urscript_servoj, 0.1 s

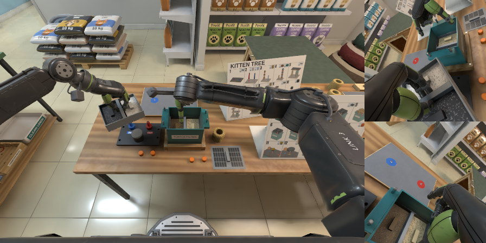R joints 76 17 -87 94 41 -82 80, 534 4 203, 0 0 -100, 100 0 0, 71, tips 15 -12 123, 16 106 123, 6 43 78, -10 40 66, -22 39 59. L joints 70 58 -71 92 99 -60 -33, 515 243 232, -1 0 -100, -50 87 0, 7, tips 14 -35 124, 23 -57 125, 6 -57 125, -10 -43 56, -22 -42 51. Torso joints 470. Base. Head 0 52. Camera 100 2 681, 61 0 -79, 0 -100 0
servoj([1.3340, 0.2975, -1.5233, 1.6453, 0.7076, -1.4314, 1.3920]) # right
rq_move(66) # right
set_thumb([0.015, -0.012, 0.123]) # right
set_index([0.016, 0.106, 0.123]) # right
set_middle([0.006, 0.043, 0.078]) # right
set_ring([-0.010, 0.040, 0.066]) # right
set_little([-0.022, 0.039, 0.059]) # right
servoj([1.2270, 1.0148, -1.2440, 1.6078, 1.7275, -1.0499, -0.5689]) # left
rq_move(237) # left
set_thumb([0.014, -0.035, 0.124]) # left
set_index([0.023, -0.057, 0.125]) # left
set_middle([0.006, -0.057, 0.125]) # left
set_ring([-0.010, -0.043, 0.056]) # left
set_little([-0.022, -0.042, 0.051]) # left
set_torso([0.470])
set_base([0.000, 0.000, 0.0000])
set_head([-0.0004, 0.9087])

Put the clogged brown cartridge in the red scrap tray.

rq_move(65) # right
set_middle([0.006, 0.043, 0.075]) # right
set_ring([-0.010, 0.040, 0.065]) # right
set_little([-0.021, 0.039, 0.059]) # right
servoj([1.2283, 1.0151, -1.2437, 1.6084, 1.7276, -1.0514, -0.5678]) # left
rq_move(255) # left
set_thumb([0.015, -0.054, 0.117]) # left
set_index([0.022, -0.048, 0.122]) # left
set_middle([0.006, -0.047, 0.121]) # left
set_ring([-0.010, -0.043, 0.055]) # left
